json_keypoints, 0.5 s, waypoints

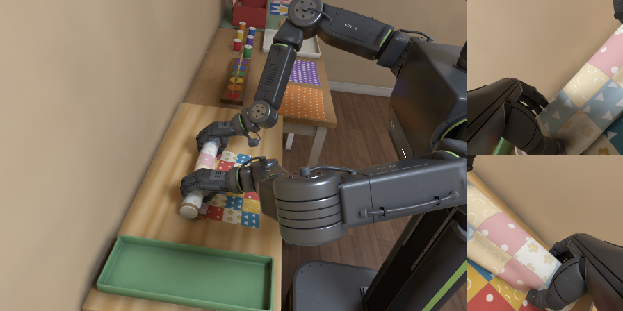R 583 -112 31, 31 0 -95, 95 8 31, 35, tips 13 15 104, 18 64 105, 3 62 105, -10 63 102, -23 65 91. L 581 74 37, 48 0 -88, -88 6 -47, 44, tips 13 -10 105, 18 -67 105, 3 -66 105, -10 -65 102, -23 -65 92. Base. Camera 444 664 661, 6 -77 -63, -99 -14 7
{"right": {"points": [545.8, -111.4, 145.3, 557.0, -113.9, 22.7, 609.2, -109.6, 39.7], "thumb": [13.2, 15.4, 104.5], "index": [17.5, 64.0, 105.1], "middle": [3.1, 62.4, 105.1], "ring": [-9.9, 63.4, 102.0], "little": [-22.6, 64.7, 91.3]}, "left": {"points": [523.7, 73.4, 142.6, 552.7, 75.4, 21.9, 608.6, 71.7, 52.1], "thumb": [12.5, -10.0, 104.7], "index": [17.9, -66.6, 105.4], "middle": [3.3, -65.9, 105.4], "ring": [-10.3, -64.5, 102.4], "little": [-22.6, -65.5, 92.0]}, "base": [0.0, 0.0, 0.000]}

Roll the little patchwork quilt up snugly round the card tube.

{"right": {"points": [543.0, -110.3, 143.5, 561.2, -112.0, 23.2, 599.3, -108.8, 35.7], "thumb": [13.2, 28.1, 102.4], "index": [17.5, 56.0, 104.1], "middle": [3.2, 60.4, 104.1], "ring": [-9.9, 62.6, 101.9], "little": [-22.8, 63.4, 91.4]}, "left": {"points": [521.9, 73.0, 139.0, 557.6, 74.4, 21.9, 600.4, 71.6, 45.0], "thumb": [13.7, -25.1, 102.6], "index": [17.4, -60.0, 104.5], "middle": [3.3, -63.9, 104.1], "ring": [-10.3, -62.4, 102.4], "little": [-23.5, -63.9, 91.4]}, "base": [-0.1, -0.1, 0.000]}
